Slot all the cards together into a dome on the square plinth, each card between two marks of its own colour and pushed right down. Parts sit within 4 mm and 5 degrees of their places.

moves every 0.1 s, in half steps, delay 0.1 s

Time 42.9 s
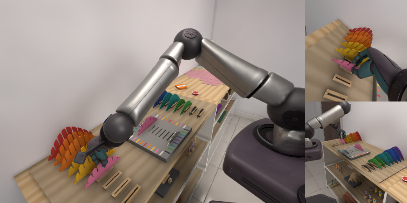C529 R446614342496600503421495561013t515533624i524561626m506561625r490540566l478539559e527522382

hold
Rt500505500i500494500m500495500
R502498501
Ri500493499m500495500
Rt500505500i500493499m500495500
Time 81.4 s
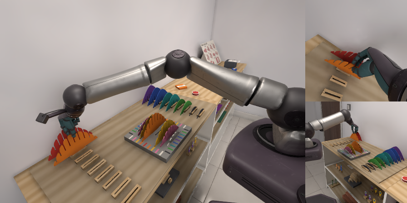C529 R408604372496600504421495561005t515537624i524557625m506556625r490540566l479539559e519538380

R504494499t500504500i500495500m500495500
R504488499t500501500i500499500m500499500
R504478499t501508497i499497499m500497498r500500499l500500499
R502466499t502515494i498495497m499494496r500500497l501500497e502496499
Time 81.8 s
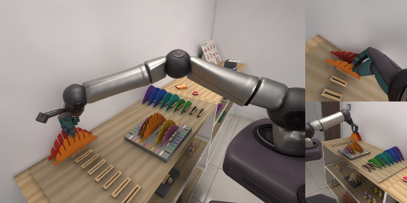C529 R408603372496600504421495561001t515538625i524554626m506554626r490540566l479539559e519537380

R502460499t502518492i498493496m499492495
R502468501t502516494i498493497r500500497
Rt502516494i498492497m500492496r500500497l501501497
hold
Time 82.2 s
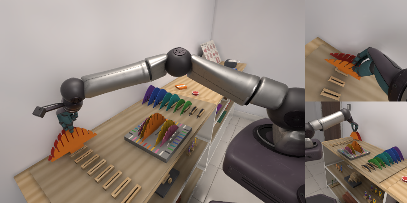C529 R408597372496600504421495561000t515541624i524554625m506553625r490540562l479539556e519536380

Rr500500497
Rr500500497l500500498
hold
R513492501
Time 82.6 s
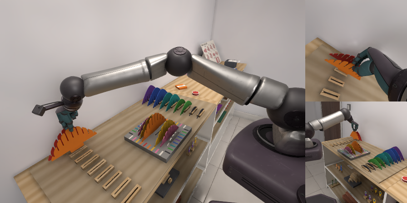C529 R408597372496600504421495561000t515540624i523554625m507553625r490540559l479540553e519536380

R530482504r500501498l500501498
R557468511
R582454517
R602446521r499501499l500501499e579438559
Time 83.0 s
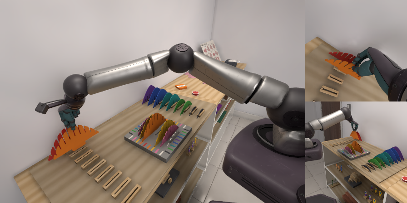C529 R414594373496600504421494561000t515540624i523554625m507553625r491541557l479541551e526529385

R615440524e591436560
R621440524e603434556
R623440526500498500500t501516494r500502499e609434546
R625444525e615436539
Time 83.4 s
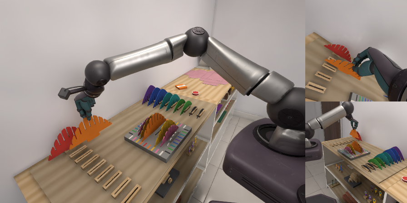C529 R433584377495600504421494561000t515540624i523554625m507553625r490542556l478542551e543518395

R628446527e621440533
R630450526e625444525
R630452528500498500500e630448518
R632458527e634456512
